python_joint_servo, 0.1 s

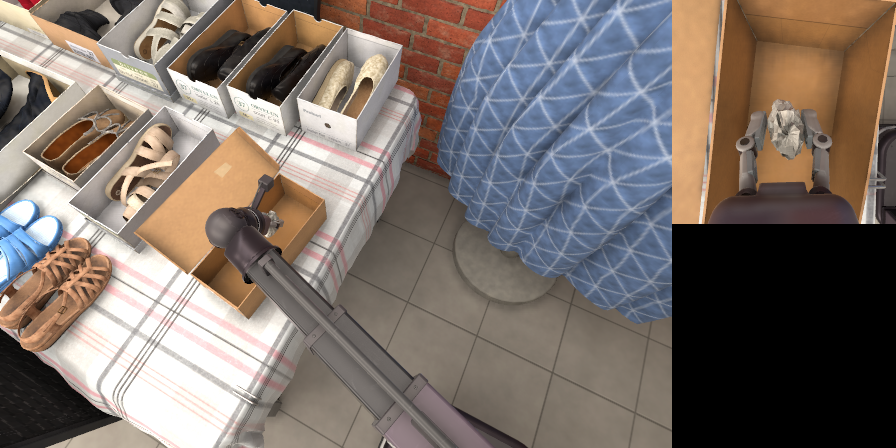R joints -73 131 131 -32 -79 -107, 379 715 88, 55 3 -83, 6 -100 0, 32. Torso joints 490. Camera 100 374 883, 38 23 -90, 46 -89 -3
arm.servo_j([-1.269, 0.131, 0.131, -0.556, -1.377, -1.874])
arm.gripper.move(0.032)
torso.move(0.490)

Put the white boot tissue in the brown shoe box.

arm.servo_j([-1.273, 0.131, 0.131, -0.575, -1.374, -1.867])
arm.gripper.move(0.029)
torso.move(0.463)
